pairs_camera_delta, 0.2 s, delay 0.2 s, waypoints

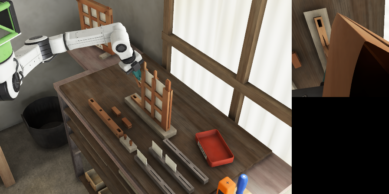R -33 -95 1552, 32 57 76, 75 -64 16, 1. Base. Camera 1980, 0 -77 -64

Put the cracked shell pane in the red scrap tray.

position x=+0 y=-46 z=-39 rotation rx=-9.3 ry=-8.6 rz=+10.1 grip=+2 | base forward=+0 left=+0 turn_left=+0.0
